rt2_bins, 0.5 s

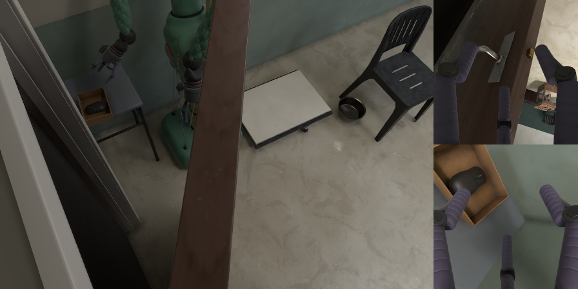R 545 -74 955, 76 5 -65, 64 5 76, 83. L 290 447 1099, 18 46 -87, -72 -54 -44, 71. Camera 634 1074 2230, -28 -38 -88, -86 50 6

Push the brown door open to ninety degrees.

0 128 128 128 128 128 128 46 156 186 155 185 167 146 77
